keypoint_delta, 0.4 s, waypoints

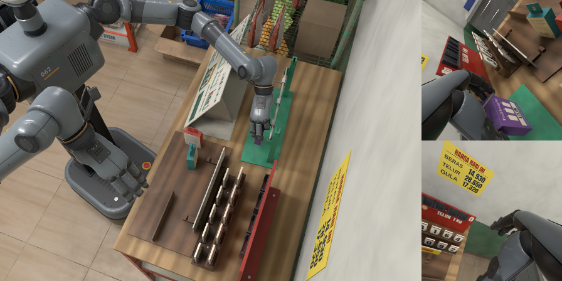R -219 800 346, 0 100 0, 79 0 -61, 96, tips 17 -13 122, 29 106 123, 6 107 125, -18 107 121. L 158 1182 694, 24 97 -7, 28 0 96, 73, tips 17 -2 124, 28 -91 125, 6 -92 125, -13 -40 66. Camera 1323, -2 88 47, 100 2 0

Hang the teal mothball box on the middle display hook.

R500500500 L491458500501500504498500496t500502500i500498500m500497500r500500500
